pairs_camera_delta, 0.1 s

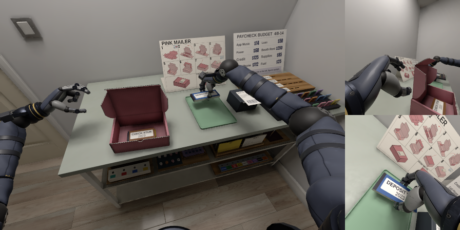R 178 -114 761, 0 71 71, -28 -68 68, 53, tips 15 10 124, 24 78 126, 6 78 125, -10 41 57, -21 41 52. L -347 -55 553, 92 16 35, -16 99 -3, 59, tips 15 -10 125, 24 -84 126, 6 -84 125, -10 -40 66, -22 -39 60. Base. Head -12 45. Camera 1330, 0 -71 -70

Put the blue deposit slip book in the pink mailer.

R: position x=-17 y=+26 z=-40 rotation rx=-0.5 ry=+1.1 rz=+1.1 grip=-15 thumb thumb_x=+1 thumb_y=+22 thumb_z=-3 index index_x=-1 index_y=-11 index_z=-1 middle middle_x=+0 middle_y=-10 middle_z=-2 ring ring_x=-1 ring_y=+1 ring_z=-1 little little_x=+0 little_y=+1 little_z=-1 | L: position x=+0 y=+0 z=+0 grip=+1 thumb thumb_x=+0 thumb_y=+0 thumb_z=+0 index index_x=+0 index_y=+0 index_z=+0 middle middle_x=+0 middle_y=+0 middle_z=+0 ring ring_x=+0 ring_y=+0 ring_z=+0 little little_x=+0 little_y=+0 little_z=+0 | base forward=+0 left=+0 turn_left=+0.0
